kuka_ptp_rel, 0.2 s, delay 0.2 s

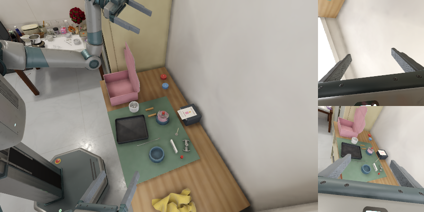R joints -5 42 42 129 -78 86 -53, 448 -377 373, 57 71 -41, 82 -44 37, 126. L joints 60 11 6 109 52 -98 162, 732 182 609, 73 -63 -26, 68 72 16, 128. Torso joints 824. Base. Camera 488 -554 989, 27 54 -80, 92 -38 6

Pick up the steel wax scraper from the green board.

R: PTP_REL {A1 3.81, A2 1.48, A3 -7.96, A4 -1.17, A5 -3.62, A6 0.15, A7 -5.67}
R: GRIP(99.3)
